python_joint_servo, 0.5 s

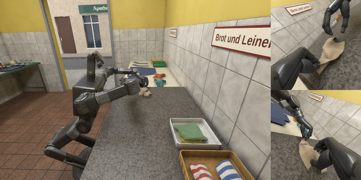R joints 116 -8 -99 102 -146 63 -86, 438 263 73, 36 31 -88, 68 56 47, 36, tips 15 22 124, 21 72 125, 4 72 125, -12 73 122, -27 75 109. L joints 110 85 -105 88 153 -51 -75, 514 401 32, 29 -37 -88, -54 69 -47, 0, tips 15 -41 125, 22 -51 126, 3 -47 126, -12 -47 122, -28 -48 109. Torso joints 171. Base. Camera 381 -968 604, 1 91 -41, 100 -3 -3
right.servo_j([2.025, -0.139, -1.730, 1.775, -2.542, 1.103, -1.499])
right.gripper.move(0.036)
right.move_thumb(0.015, 0.022, 0.124)
right.move_index(0.021, 0.072, 0.125)
right.move_middle(0.004, 0.072, 0.125)
right.move_ring(-0.012, 0.073, 0.122)
right.move_little(-0.027, 0.075, 0.109)
left.servo_j([1.927, 1.484, -1.836, 1.539, 2.666, -0.888, -1.318])
left.gripper.move(0.000)
left.move_thumb(0.015, -0.041, 0.125)
left.move_index(0.022, -0.051, 0.126)
left.move_middle(0.003, -0.047, 0.126)
left.move_ring(-0.012, -0.047, 0.122)
left.move_little(-0.028, -0.048, 0.109)
torso.move(0.171)
base.move(0.000, 0.000, 0.000)

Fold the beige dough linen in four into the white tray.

right.move_ring(-0.012, 0.073, 0.121)
left.servo_j([1.922, 1.483, -1.837, 1.542, 2.669, -0.881, -1.322])
left.move_thumb(0.020, -0.077, 0.105)
left.move_index(0.018, -0.029, 0.115)
left.move_middle(0.006, -0.038, 0.119)
left.move_little(-0.028, -0.049, 0.109)
